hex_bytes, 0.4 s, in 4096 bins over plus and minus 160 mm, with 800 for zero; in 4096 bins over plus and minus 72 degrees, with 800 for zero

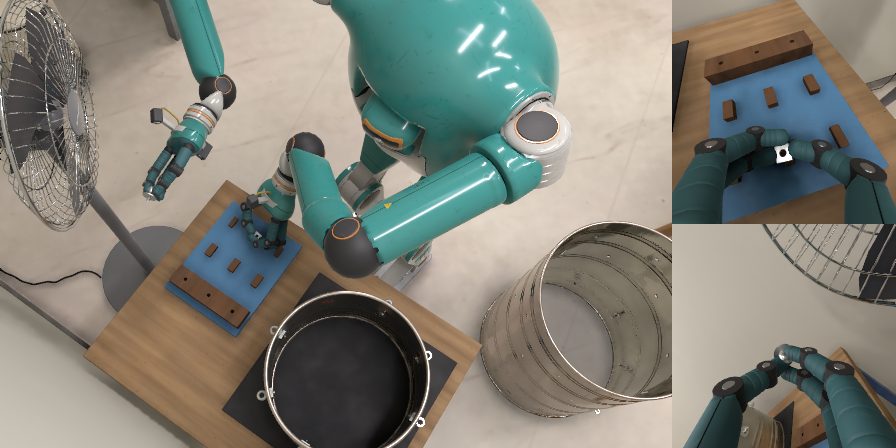R -277 1052 463, -39 -6 -92, -58 79 20, 0, tips 0 -4 145, 12 8 148, -12 3 145. L -121 1240 437, -46 74 -50, -60 15 79, 4, tips 0 13 129, 12 -4 129, -12 -14 132. Base. Camera 1253, 4 93 36, 100 -4 0

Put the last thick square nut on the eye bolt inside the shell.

800800800800800800FFF80080080080080080080080080084E7EF7A4800800800FFF800800800800800800800800800800800800
